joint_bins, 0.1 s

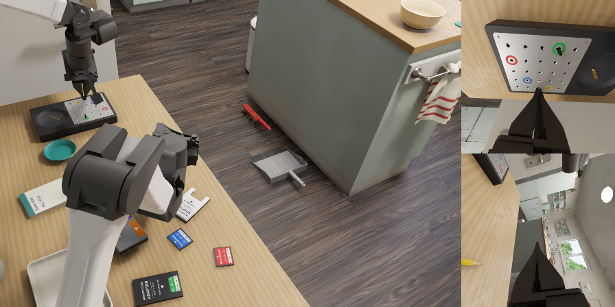R joints 36 38 121 -65 73 90, 451 100 93, 60 80 -6, 5 3 100, 0. L joints -7 12 110 53 111 66, 373 365 40, 4 37 -93, -97 25 6, 2. Camera 85 -563 736, 48 54 -69, 79 -60 9

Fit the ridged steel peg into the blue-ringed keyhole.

128 128 128 128 128 128 0 128 128 128 128 128 128 72
